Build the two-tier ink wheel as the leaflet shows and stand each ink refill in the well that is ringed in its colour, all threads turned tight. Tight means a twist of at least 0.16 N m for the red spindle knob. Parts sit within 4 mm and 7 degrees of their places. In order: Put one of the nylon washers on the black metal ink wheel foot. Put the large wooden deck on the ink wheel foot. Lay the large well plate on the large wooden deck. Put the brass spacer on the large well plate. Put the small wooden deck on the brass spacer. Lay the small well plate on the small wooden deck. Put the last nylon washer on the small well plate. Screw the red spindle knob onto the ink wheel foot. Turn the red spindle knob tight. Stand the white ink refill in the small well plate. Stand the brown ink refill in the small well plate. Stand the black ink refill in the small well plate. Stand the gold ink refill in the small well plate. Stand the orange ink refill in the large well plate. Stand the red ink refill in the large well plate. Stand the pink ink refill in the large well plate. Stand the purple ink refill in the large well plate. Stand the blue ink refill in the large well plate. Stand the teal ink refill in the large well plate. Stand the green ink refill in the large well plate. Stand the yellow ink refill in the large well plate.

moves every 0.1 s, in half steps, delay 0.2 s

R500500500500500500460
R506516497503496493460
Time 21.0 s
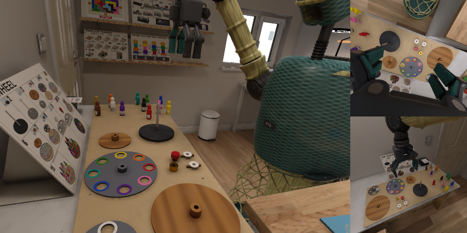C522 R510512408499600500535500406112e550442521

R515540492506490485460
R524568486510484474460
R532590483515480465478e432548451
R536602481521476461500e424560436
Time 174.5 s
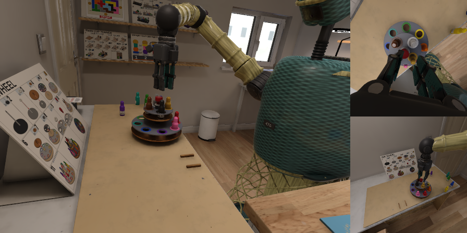C522 R493543441500600499569501573035e529473556

R416520565502520502500e494530529
R412522565502518502500e493526523
R412520565502518502500e493524519
R416520565500520502500
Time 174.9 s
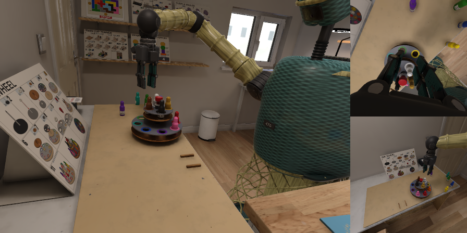C522 R475547455500600499579501562035e528479564

R420530562500520502500
R425544557502518502500
R440566543502514502500e483534507
R460582528500508502500e481538507
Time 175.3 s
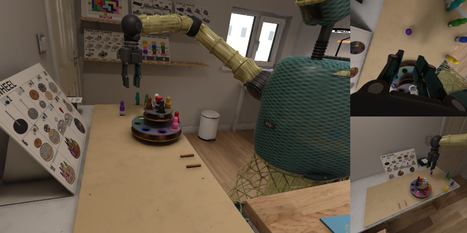C522 R456552469500600499587501550035e527484567

R482576515500504502500e484530504
R497556505
R502528498
hold
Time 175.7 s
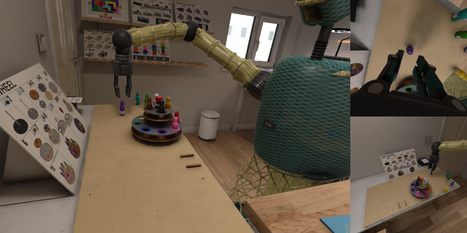C522 R447567477500600499590500543035e523491569

hold
hold
R500516498
R502530498
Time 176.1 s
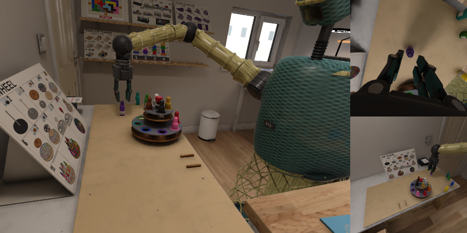C522 R447571477499600500590501543035e522492569

R502536498
R500530500500502500500
R502516500
R502504498
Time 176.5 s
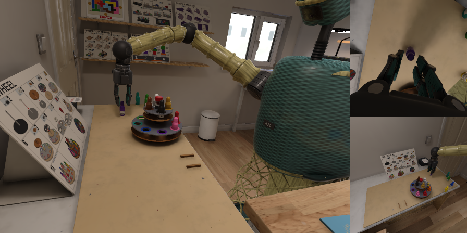C522 R447577476499600500590501543035e521493568

hold
R500498498500500500474
hold
R502500500
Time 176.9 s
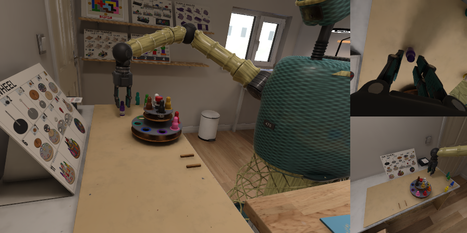C522 R447578476499600500590501543035e521494568

R502500500
hold
R500500500500500500493
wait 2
R502474498e502496502
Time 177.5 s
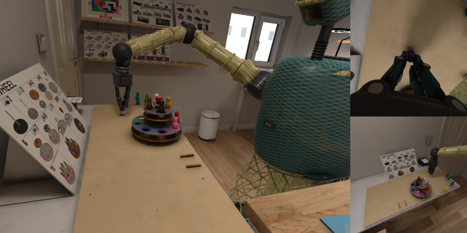C522 R447578476499600499590501543016e521494568

R505446495e508486501
R514418484e514472496
R526406470e514462488
R540410452e513456478
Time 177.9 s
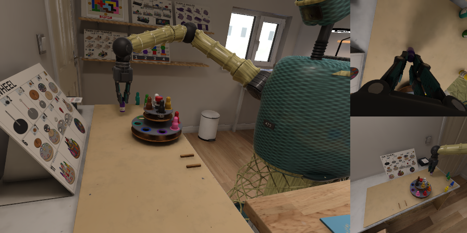C522 R447571476499600499590501543016e522493569

R552424438e512456470
R559438431e509460466
R562444426e507460463
R564446424e506460461
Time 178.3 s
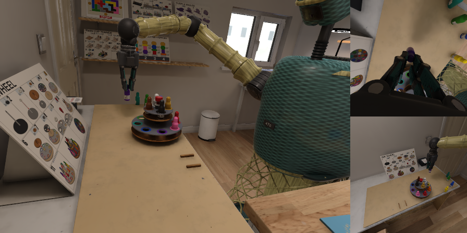C522 R456553465499600500590501543016e525484565

R564448424e508462458
R564448424e510462456
R564446424e510460454
R564448426e509460452
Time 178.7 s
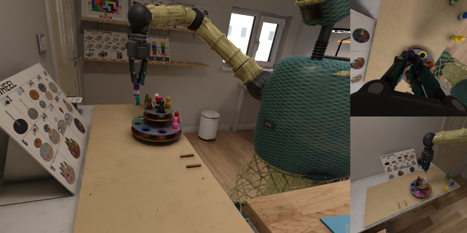C522 R470542449499600500591501542016e527475556

R566450424e511462450
R567460422e510466446
R567476420e508470442
R564508422e502478443
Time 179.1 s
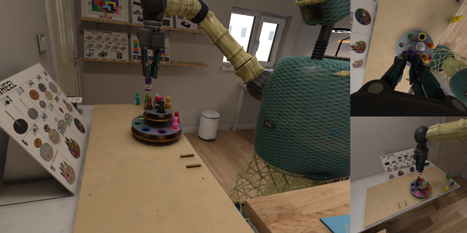C522 R484531433499600500590501543016e530466546

R557540431e493490449
R541574450e484506460
R526596470e476518471
R512608486e471528482
